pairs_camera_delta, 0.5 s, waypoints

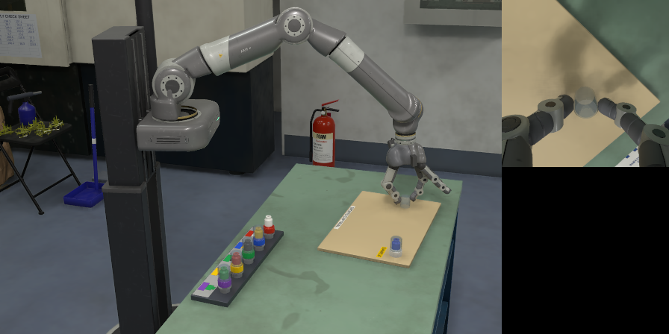R 468 87 2044, 8 92 38, 97 -16 17, 28, tips 0 -26 176, 30 125 157, 0 25 178, -30 121 160. Base. Camera 1718, -3 -93 -37

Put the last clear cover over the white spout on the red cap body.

position x=+0 y=+1 z=+0 rotation rx=-0.2 ry=-0.2 rz=+0.4 grip=-18 thumb thumb_x=+0 thumb_y=+8 thumb_z=-3 index index_x=+0 index_y=-9 index_z=+8 middle middle_x=+0 middle_y=-14 middle_z=-4 ring ring_x=+0 ring_y=-8 ring_z=+6 | base forward=+0 left=+0 turn_left=+0.0
